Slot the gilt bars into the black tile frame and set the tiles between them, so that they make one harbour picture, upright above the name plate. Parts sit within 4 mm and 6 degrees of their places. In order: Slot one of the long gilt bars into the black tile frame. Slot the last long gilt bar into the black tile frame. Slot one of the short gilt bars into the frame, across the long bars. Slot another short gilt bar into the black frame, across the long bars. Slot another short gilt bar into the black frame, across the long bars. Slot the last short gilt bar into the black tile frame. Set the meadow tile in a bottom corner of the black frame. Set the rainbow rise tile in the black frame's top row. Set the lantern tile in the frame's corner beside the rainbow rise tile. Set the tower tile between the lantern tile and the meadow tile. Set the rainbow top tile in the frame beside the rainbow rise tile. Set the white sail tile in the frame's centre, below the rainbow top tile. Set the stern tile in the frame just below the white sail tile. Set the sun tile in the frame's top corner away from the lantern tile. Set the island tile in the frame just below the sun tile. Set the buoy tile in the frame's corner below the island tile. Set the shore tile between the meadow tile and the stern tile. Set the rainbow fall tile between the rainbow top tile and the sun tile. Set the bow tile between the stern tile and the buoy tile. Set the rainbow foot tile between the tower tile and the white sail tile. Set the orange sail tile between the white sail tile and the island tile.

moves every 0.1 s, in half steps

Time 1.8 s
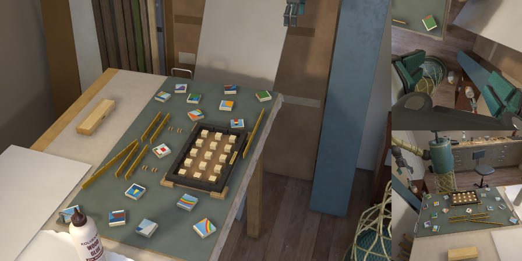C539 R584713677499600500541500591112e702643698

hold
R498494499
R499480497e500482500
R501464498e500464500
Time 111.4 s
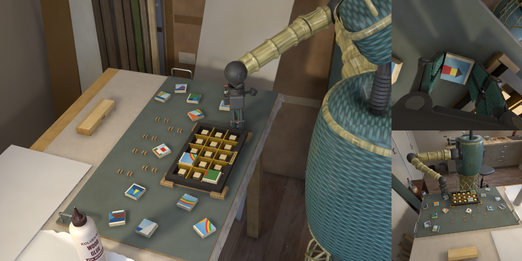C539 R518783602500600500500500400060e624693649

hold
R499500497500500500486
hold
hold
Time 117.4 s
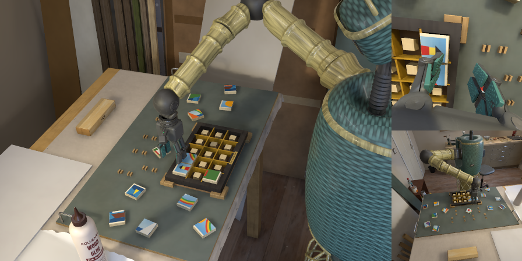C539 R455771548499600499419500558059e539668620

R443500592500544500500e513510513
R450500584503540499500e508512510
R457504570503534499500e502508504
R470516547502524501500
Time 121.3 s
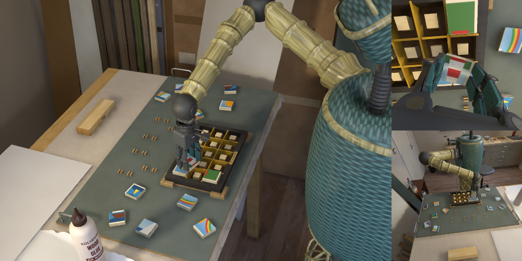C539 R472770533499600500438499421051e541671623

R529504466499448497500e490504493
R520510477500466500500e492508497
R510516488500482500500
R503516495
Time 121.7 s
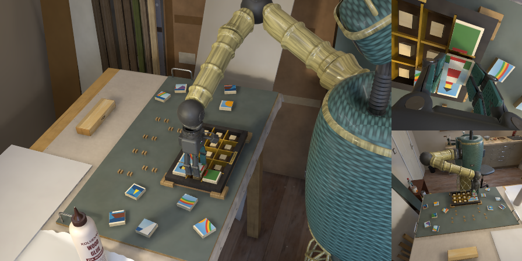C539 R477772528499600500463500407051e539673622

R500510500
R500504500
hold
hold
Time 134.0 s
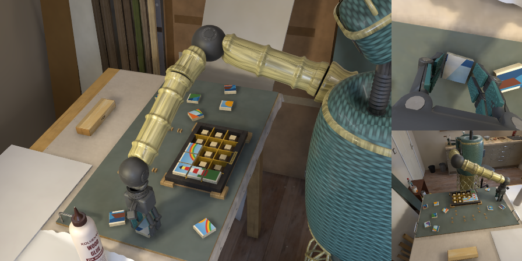C539 R435782475500600499413500550059e495676568

R501506498
hold
hold
R500500500500500500486
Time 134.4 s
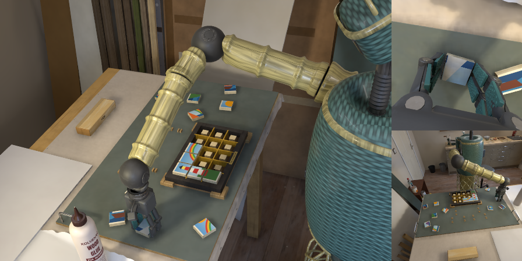C539 R435783475500600499413500550059e495676567

hold
hold
hold
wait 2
R502488504500498500500e502498504
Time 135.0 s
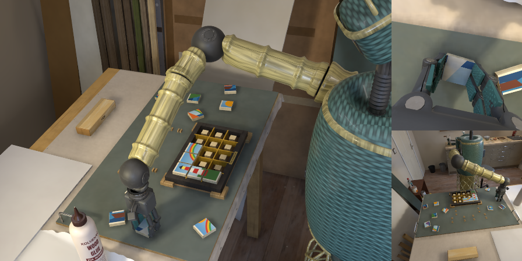C539 R435783475500600499413500550051e495676567

R506472509500494500500e509492515
R517452525500484500500e522476533
R530442546500474500500e534466551
R546450568500458500500e546472575
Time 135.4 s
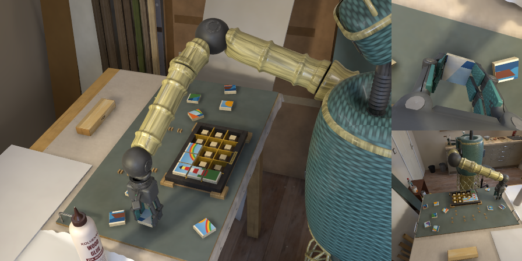C539 R439774481499600499408500539051e500671575

R559468589501446498500e556486591
R567486603501438498500e567496603
R571496608499434497500e575504606
R572500609501432498500e580508604
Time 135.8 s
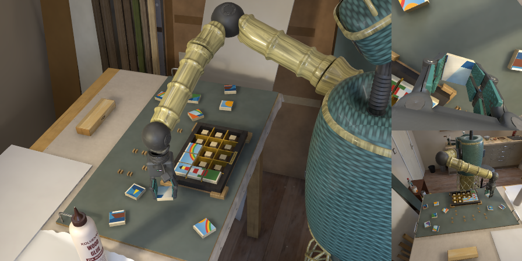C539 R453769502499600499400499494051e515669597

R574500610501432498500e588508600
R574502610501432498500e594510597
R572500609501432498500e599514590
R572500609501432498500e607514586
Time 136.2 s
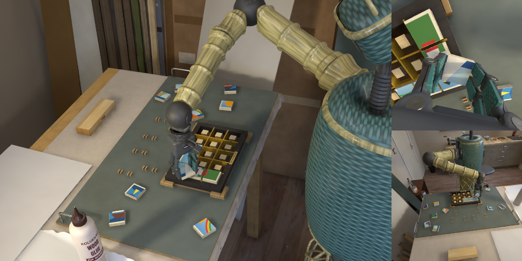C539 R469769527499600499417499445051e536672619

R572502609501432498500e613516580
R566502600501438498500e609516568
R558502587501446498500e597514553
R541506565501460498500e571516537
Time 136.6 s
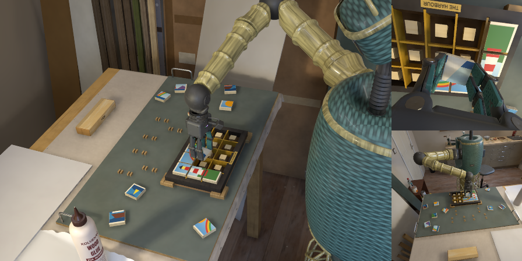C539 R483769549499600499451499413051e560675635

R528510542501472498500e545512522
R515516521501486498500e520512510
R506518506501496498500e502512504
R500512500
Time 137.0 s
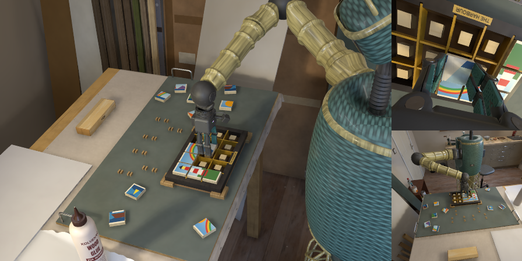C539 R488773555500600499463500407051e566678638

R498504499
hold
hold
hold
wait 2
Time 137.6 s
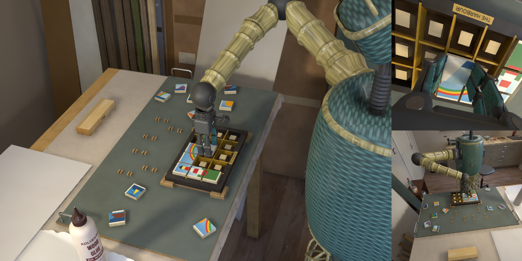C539 R487773555500600500463500407051e565678638

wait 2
R499502497
R499506497
R501508498
R501510498
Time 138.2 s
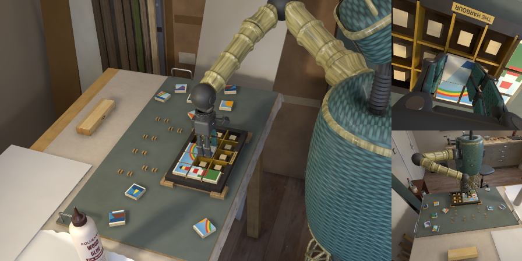C539 R487775554500600500463500407051e565679638

R500510500
R500508500
R501506498
hold
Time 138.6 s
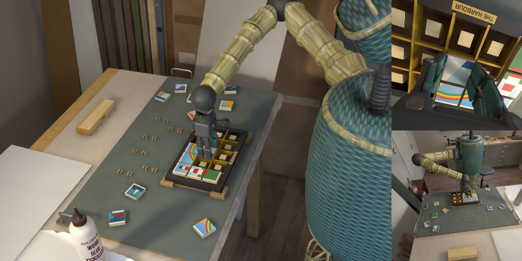C539 R488776555500600500462500407051e564679638

R498500499502500501510
R498500499502500501504
R500500500500500500500
hold
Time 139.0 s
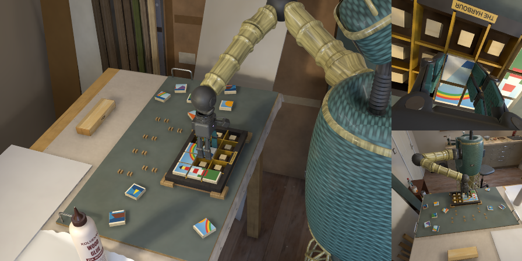C539 R487776555500600500462500407055e564679638

hold
hold
R499488497
R498476496
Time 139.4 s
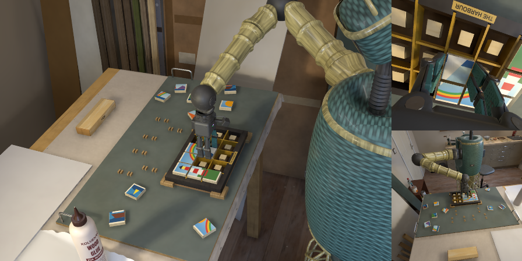C539 R487775555500600500462500407055e565679638

R489476491500504500500
R479482481500508500504e475494486
R457490463500516500500e449494476
R438498445500524500500e421492461
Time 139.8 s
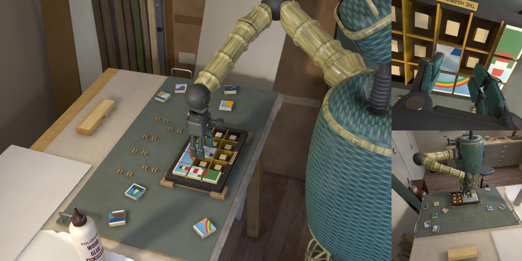C539 R480771549500600500454500411059e559677635

R418500428500530500500e400490445
R406500417500536500500e390494431
R401500414500538500500e391498425
R401500414501540503500e397498419
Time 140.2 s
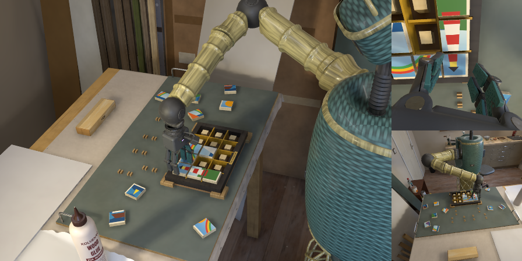C539 R460772531501600500432500427059e535675620

R401500414501540503500e402500415
R399498413499538502500e409502412
R397498412499538502500e414506408
R399500413501538503500e419510405
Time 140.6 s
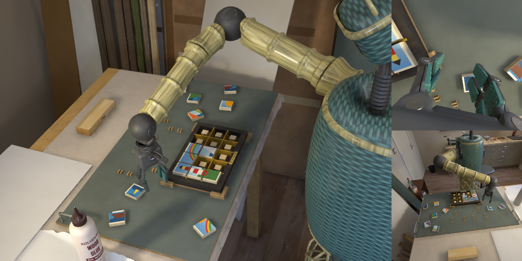C539 R438772511501600500413501451059e515676600

R401500414501540503500e425512402
R401500417501538503500e430514398
R408500421499536502500e441516404
R419502431499532502500e453516415
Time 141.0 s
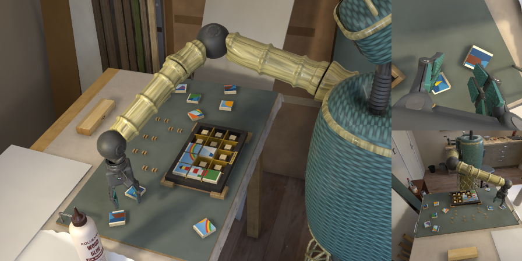C539 R417772493501600499403501477059e499679578

R438512448501524503500e465518432
R459522468501516503500e477518454
R478526486e488518478
R492522497e496514495
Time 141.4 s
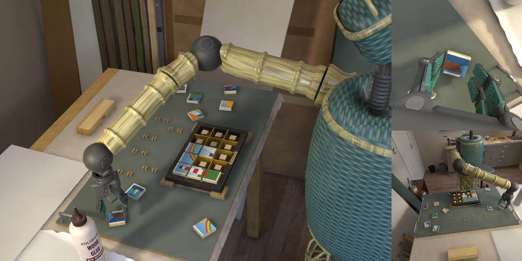C539 R409776487501600499401501487059e493684566

R499512502501500503500e501506503
hold
hold
hold
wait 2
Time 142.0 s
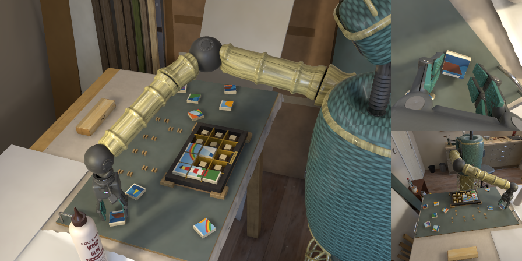C539 R409777487500600500401500487059e493684566

R502500501
hold
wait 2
R502510501
R503520499
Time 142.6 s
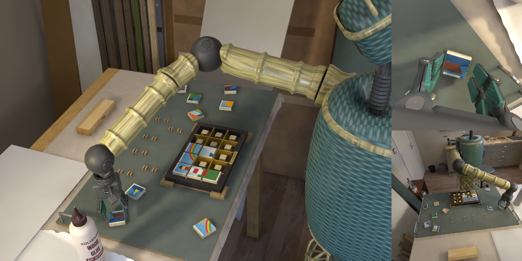C539 R410778487500600500401500487059e493685566

R503524499
R501520498
R501514498
hold
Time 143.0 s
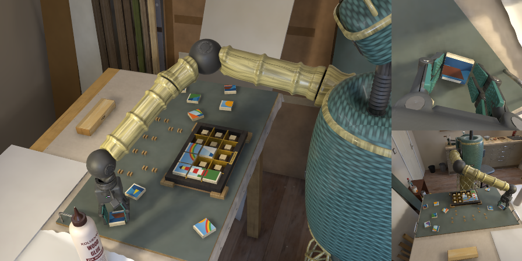C539 R410783487500600500401500487059e492686566

R502502501
R500502500500500500486
R500500500
hold
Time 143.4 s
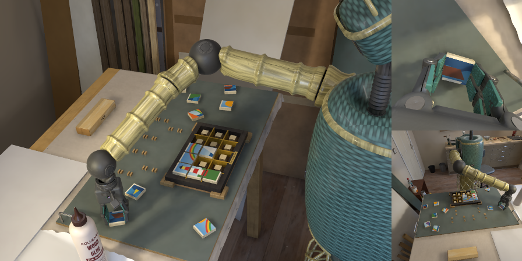C539 R410783487500600500401500487051e492687566

hold
hold
hold
R503488499
R508474505500498500500e507490514
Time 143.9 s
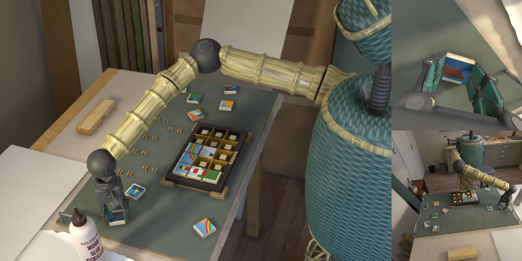C539 R410782487500600500401500487051e493686566

R525452516500492500500
R546442532498486499500
R569446547498476499500e545456574
R590466560500470500500e556468591
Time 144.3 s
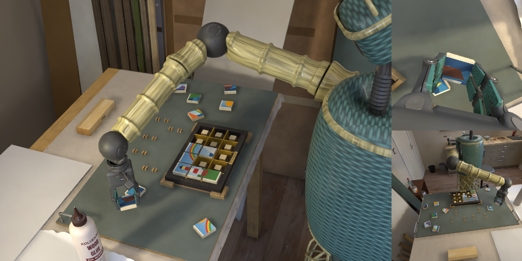C539 R422770495499600499404499473051e499678577

R600484570500466500500e562476595
R607496574499464497500e570482598
R611498575499464497500e576486597
R613500576501464498500e579492592
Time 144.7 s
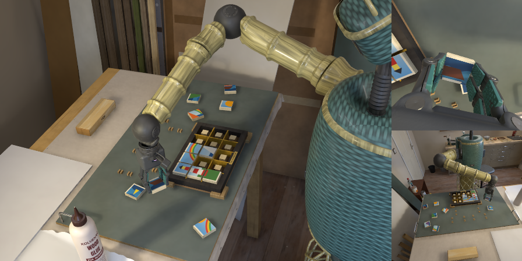C539 R445769512498600499415498448051e515673599

R613500576501462498500e584494588
R611500575502462497500e588496585
R610500573502464497500e593498581
R611500575501464498500e603500581
